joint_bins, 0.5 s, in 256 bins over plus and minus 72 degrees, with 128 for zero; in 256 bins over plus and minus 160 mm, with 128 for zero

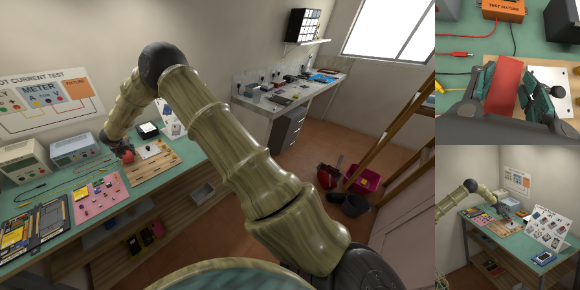R joints 120 -7 26 77 107 30 80, 966 63 51, 54 -4 -84, -8 -100 0, 57. Torso joints 595. Base. Camera 125 -44 635, 67 -40 -62, -51 -86 0

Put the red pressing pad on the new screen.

137 142 129 138 129 127 116 112 129 128 128 128
